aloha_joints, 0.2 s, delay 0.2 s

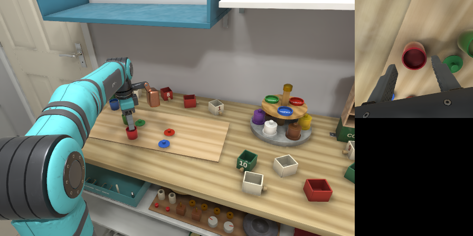R joints -4 -2 104 0 78 70, 627 39 83, 0 0 -100, 92 40 0, 56. Camera -154 -244 641, 82 10 -57, 8 -100 -6
[-0.069, -0.043, 1.818, -0.001, 1.365, 1.224, 0.51]

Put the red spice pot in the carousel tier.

[-0.068, -0.032, 1.874, -0.001, 1.299, 1.224, 0.51]
